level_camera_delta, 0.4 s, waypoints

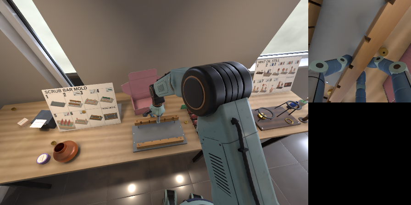R 18 648 407, -1 100 -3, -14 3 99, 25, tips 0 -24 147, 15 12 145, -15 12 145. Base. Head 8 50. Camera 746, 0 77 64, 100 0 0

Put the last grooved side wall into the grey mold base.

R500506500500500500485t500508496i498496498m503496498
